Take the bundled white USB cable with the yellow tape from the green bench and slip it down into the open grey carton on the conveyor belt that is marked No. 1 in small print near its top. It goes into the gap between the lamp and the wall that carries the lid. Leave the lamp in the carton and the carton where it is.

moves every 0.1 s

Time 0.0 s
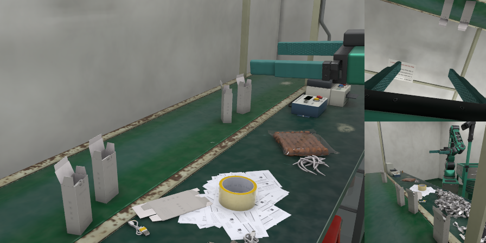C520 R541528416416507554446509416128e660454382

R501499498
R497504498
R492511497498501499500
R485520496496501497500
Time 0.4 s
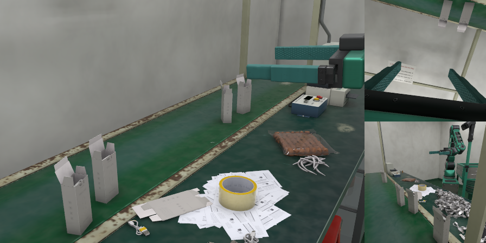C520 R539531416417509555446508416128e657455381

R479528495495502495490
R472536495493503493500
R467542493490503491473
R465545493489504490500
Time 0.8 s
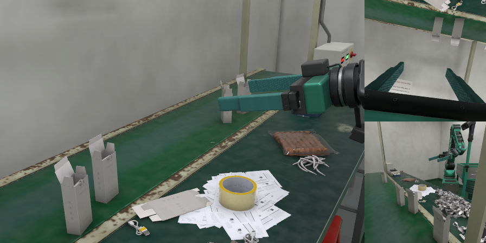C520 R526548414421525557443504418101e643458378

R463547491488505488467
R462549491486506487500
R463547491485506487481
R464547491486506487500
